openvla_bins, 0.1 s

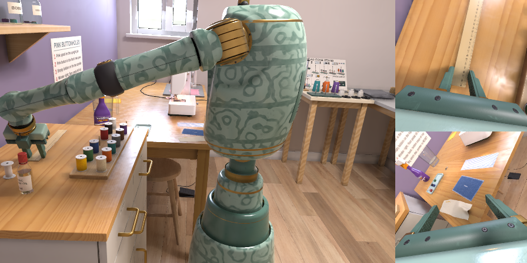R 91 -41 1493, -77 27 58, 63 20 75, 110. L -525 73 986, -10 69 72, 99 2 13, 33. Base. Camera 1278, 6 -94 -33

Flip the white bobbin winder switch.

128 128 128 128 128 128 255 128 128 128 128 128 128 0 128 128 128
